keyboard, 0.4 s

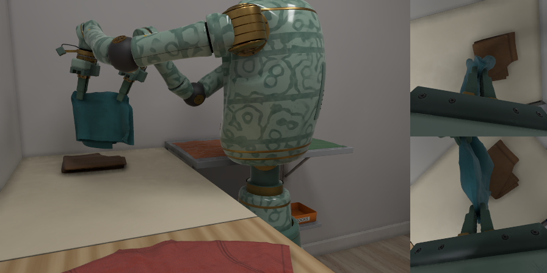R -281 55 1094, -44 90 5, 10 0 99, 9. L -423 51 1108, -22 98 2, 9 0 100, 7. Base. Camera 1125, 0 17 99, 100 0 0

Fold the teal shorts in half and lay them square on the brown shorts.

R> x3 L> x3 B 26 3 -7.4
